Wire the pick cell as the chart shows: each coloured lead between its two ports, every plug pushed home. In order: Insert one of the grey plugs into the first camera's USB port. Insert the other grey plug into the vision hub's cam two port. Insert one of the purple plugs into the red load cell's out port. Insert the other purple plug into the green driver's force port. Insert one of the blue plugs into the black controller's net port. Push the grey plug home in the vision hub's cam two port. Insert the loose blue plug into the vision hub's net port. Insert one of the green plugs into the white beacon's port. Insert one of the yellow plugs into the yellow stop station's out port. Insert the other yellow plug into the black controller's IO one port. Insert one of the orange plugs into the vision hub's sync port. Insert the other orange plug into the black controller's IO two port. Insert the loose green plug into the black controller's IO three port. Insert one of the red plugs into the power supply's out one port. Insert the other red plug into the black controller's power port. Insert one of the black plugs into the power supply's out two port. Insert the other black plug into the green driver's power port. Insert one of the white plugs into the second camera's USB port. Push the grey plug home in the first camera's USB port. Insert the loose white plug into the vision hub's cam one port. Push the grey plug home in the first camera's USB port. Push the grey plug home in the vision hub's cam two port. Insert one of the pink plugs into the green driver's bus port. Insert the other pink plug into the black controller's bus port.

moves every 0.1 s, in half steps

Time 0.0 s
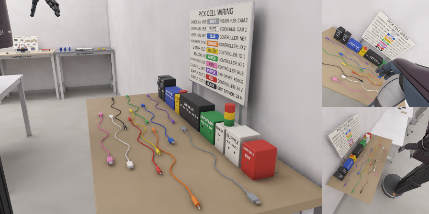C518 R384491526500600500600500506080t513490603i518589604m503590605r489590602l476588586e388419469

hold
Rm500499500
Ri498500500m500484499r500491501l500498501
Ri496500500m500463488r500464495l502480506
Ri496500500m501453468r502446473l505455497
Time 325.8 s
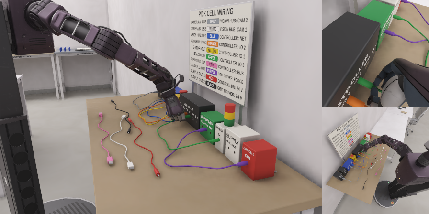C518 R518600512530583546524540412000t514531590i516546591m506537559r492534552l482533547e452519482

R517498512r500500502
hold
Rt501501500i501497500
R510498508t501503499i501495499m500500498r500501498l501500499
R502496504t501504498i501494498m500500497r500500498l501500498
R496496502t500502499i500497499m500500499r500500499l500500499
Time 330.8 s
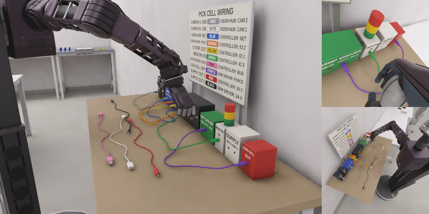C518 R514581465488595528563529428011t514522591i515556592m505537562r492534555l482533549e457499435

R466494454467446515500
R464498455466446513500
R464502455466446511500
R463506453465446509500
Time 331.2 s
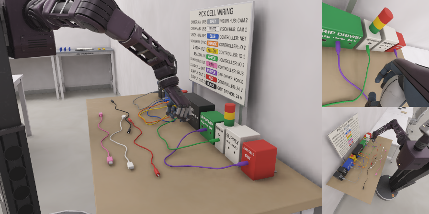C518 R507581455475597499583521449011t514522591i515556592m505537562r492534555l482533549e455495432

R462512454463446506500
R462518454461446502500
R459524453460446498500
R459528453461448496500
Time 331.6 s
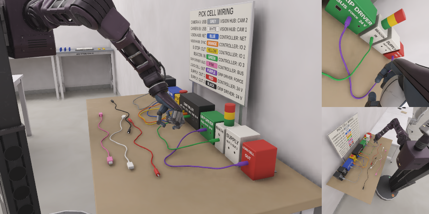C518 R500585444480592466597513478011t514522591i515556592m505537562r492534555l482533549e453492430

R456534452462448493500
R456538452463448490500
R455542448462448489500
R455542448463450486500
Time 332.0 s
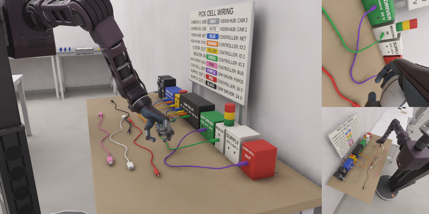C518 R493592433502581441599505509011t514522591i515556592m505537562r492534555l482533549e453494430

R461536458471458484500
R471528469479468488500
R484516483488482492500
hold
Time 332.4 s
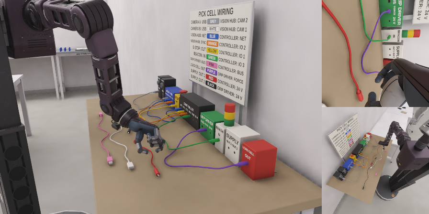C518 R488597427519572433596500528011t514522591i515556592m505537562r492534555l482533549e453499430

hold
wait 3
R502498504
hold
hold
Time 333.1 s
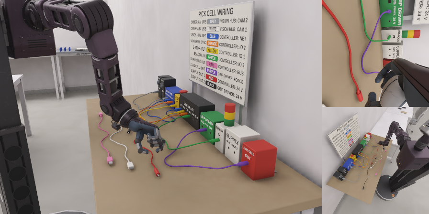C518 R489596428519572433596500527011t514522591i515556592m505537562r492534555l482533549e453499430

hold
R501510493
R503522483
R506534473
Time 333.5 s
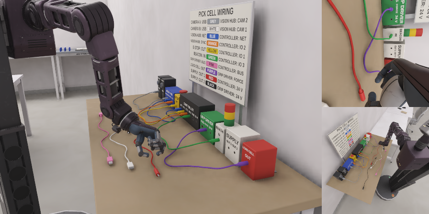C518 R489599425519572433596500527011t514522591i515556592m505537562r492534555l482533549e453501431

R508538470
R507536473501502497500
R505528478
R504520485
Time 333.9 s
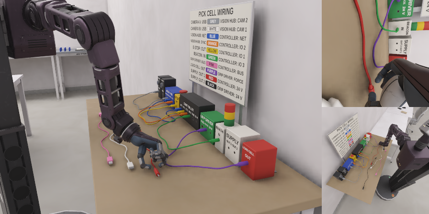C518 R491606420519572433596499527011t514522591i515556592m505537562r492534555l482533549e453507432

R503514488
R502512490
R502512490
hold
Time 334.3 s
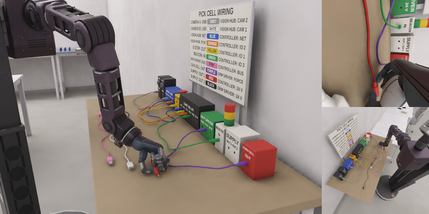C518 R491608418519572433596499527011t513523590i515556591m505537562r492534555l482533549e453509432

hold
R499506498
Rt501504501i500496501l500499501
hold
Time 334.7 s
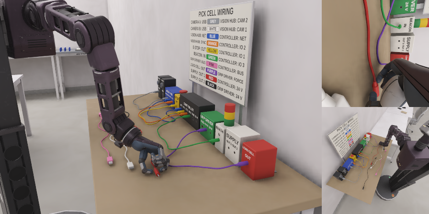C518 R492608418519572433596499527009t513524590i515555591m505536562r492534555l482533550e453509432

Ri500496501
Rt501503500i500495500
hold
Ri500495500
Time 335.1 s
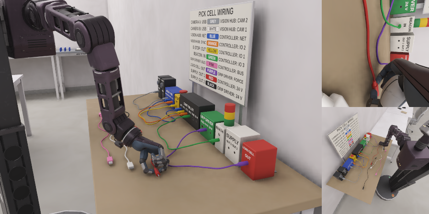C518 R492608418519572433596498526004t513527590i515552591m505536562r492534555l482532550e453509432

Rt501497500
R496506502i500496500
Ri501495500
Rt501500500i500499500
